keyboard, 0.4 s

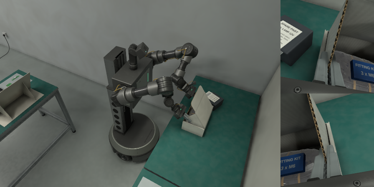R 336 1216 915, 75 49 -43, -51 2 -86, 2. L 450 1214 1116, 76 49 -42, -48 -1 -88, 2. Base. Camera 2097, -2 71 70, 100 3 0

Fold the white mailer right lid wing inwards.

R> f1 l1 x1 L> x2
